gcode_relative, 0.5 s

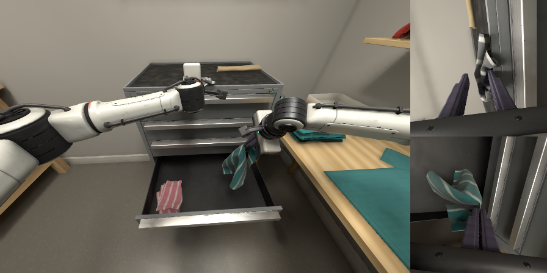R 546 -203 799, 53 0 -85, 85 1 53, 2. L 723 6 1002, 99 -2 -14, -14 -1 -99, 39. Base. Head -3 40. Camera 155 -4 1175, 77 -4 -64, -5 -100 0

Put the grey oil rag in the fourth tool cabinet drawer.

T1 G91 G1 X0.0 Y0.0 Z0.0 A0.0 B0.0 C0.0 S3.1
T2 G91 G1 X7.1 Y-0.2 Z-0.4 A0.4 B0.0 C0.1 S35.9
